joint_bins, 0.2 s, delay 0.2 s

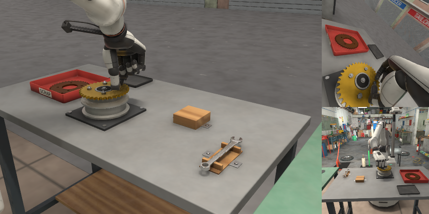R joints 14 7 114 31 47 -91, 599 -21 83, 1 -1 -100, 82 57 0, 8, tips 24 46 155, 25 88 157, 9 62 105, -14 57 94, -30 55 85. Torso joints 409. Base. Camera 18 -751 409, 66 64 -39, 69 -73 -1

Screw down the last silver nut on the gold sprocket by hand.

127 155 91 92 193 59 14 128 128 128 128 128 128 128 128 128 128 128 128 128 128 128 128 128 128 128
